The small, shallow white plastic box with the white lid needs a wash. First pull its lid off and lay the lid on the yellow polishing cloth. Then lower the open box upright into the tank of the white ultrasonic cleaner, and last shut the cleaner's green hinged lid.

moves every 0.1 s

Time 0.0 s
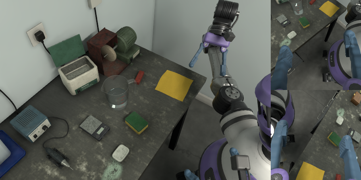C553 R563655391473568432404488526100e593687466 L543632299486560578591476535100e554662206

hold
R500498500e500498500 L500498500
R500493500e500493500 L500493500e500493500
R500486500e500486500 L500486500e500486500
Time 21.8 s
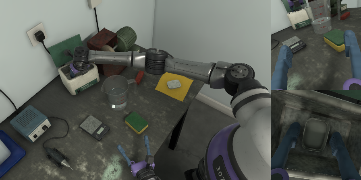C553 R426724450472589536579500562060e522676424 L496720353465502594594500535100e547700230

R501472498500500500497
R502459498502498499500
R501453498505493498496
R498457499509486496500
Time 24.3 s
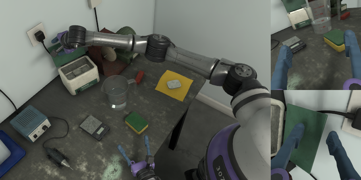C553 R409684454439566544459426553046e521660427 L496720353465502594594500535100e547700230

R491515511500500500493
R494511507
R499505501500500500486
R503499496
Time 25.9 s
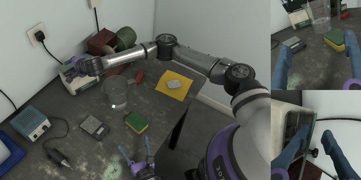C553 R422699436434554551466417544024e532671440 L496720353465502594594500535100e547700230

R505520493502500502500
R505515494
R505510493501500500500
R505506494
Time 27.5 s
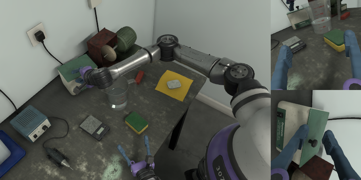C553 R432702427435555552469418548038e535673442 L496720353465502594594500535100e547700230

R520465483481512496540
R515470486481512496540
R510478491485510497532
R505489496492506499500
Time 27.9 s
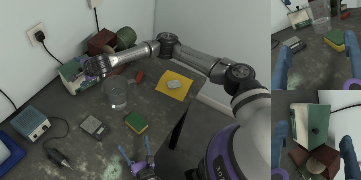C553 R437690422446570546475434571100e532668440 L496720353465502594594500535100e547700230

R502497498
hold
hold
hold
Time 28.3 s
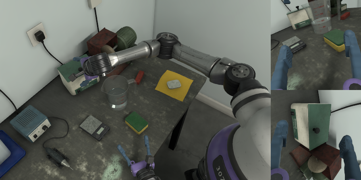C553 R438690421446570546475434571100e532668440 L496720353465502594594500535100e547700230

hold
hold
hold
hold
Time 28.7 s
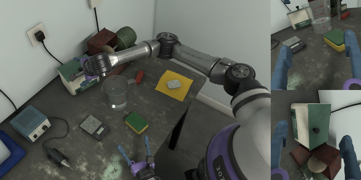C553 R438690421446570546475434571100e532668440 L496720353465502594594500535100e547700230

done
